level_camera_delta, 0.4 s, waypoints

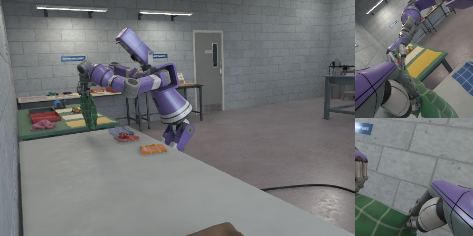R -664 158 1983, -18 77 -62, -69 -54 -48, 0, tips 16 42 125, 23 50 126, 7 48 125, -13 47 122. L -572 157 1817, -14 98 17, 31 21 -93, 0, tips 15 -44 122, 22 -56 126, 4 -53 125, -13 -49 122. Base. Camera 1257, -1 18 98, 100 5 0

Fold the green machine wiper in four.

R460500490500498499500t504535481i495478489m498491495r500501500 L460500490485498514500t504472485i498521490m501509496r500499500 B499500500
